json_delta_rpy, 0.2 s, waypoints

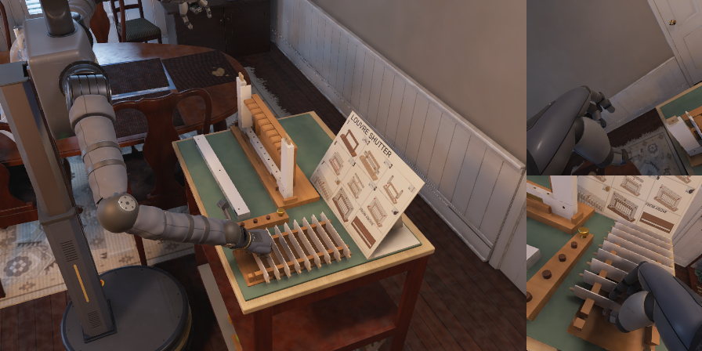R 424 -443 51, -1 34 -94, 100 -4 -2, 6, tips 15 32 124, 16 62 126, 6 44 74, -10 40 66, -22 39 59. L 518 285 493, 35 2 -94, -94 -5 -35, 43, tips 15 -7 124, 15 -86 125, 6 -43 74, -10 -40 66, -22 -39 59. Base. Camera 47 -1435 1191, 30 72 -63, 92 -39 -1

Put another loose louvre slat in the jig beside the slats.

{"right": {"position": {"x": 0.1, "y": -0.4, "z": -0.3}, "rotation": {"roll": -0.1, "pitch": 0.0, "yaw": -0.1}, "grip": 0.05, "thumb": {"thumb_x": 0.0, "thumb_y": 1.4, "thumb_z": 0.0}, "index": {"index_x": 0.5, "index_y": -2.5, "index_z": 0.0}, "middle": {"middle_x": -0.1, "middle_y": 0.0, "middle_z": 0.1}, "ring": {"ring_x": 0.0, "ring_y": 0.0, "ring_z": 0.1}, "little": {"little_x": 0.2, "little_y": 0.0, "little_z": 0.0}}, "left": {"position": {"x": -0.1, "y": 0.1, "z": 0.0}, "thumb": {"thumb_x": 0.0, "thumb_y": -0.1, "thumb_z": 0.0}, "index": {"index_x": -0.5, "index_y": 0.1, "index_z": 0.0}, "middle": {"middle_x": 0.0, "middle_y": -0.1, "middle_z": -0.4}, "ring": {"ring_x": 0.0, "ring_y": 0.0, "ring_z": 0.1}, "little": {"little_x": 0.2, "little_y": 0.0, "little_z": 0.0}}}
